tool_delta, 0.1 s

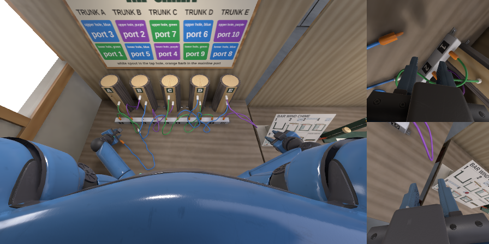R 462 602 237, 9 80 59, 71 -47 53, 37. L -461 789 332, -12 78 62, -43 -60 68, 37. Base. Head 0 62. Camera 1738, 0 88 47, 100 0 0

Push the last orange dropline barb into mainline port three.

R500500500 L500494494506508528500 B500500500
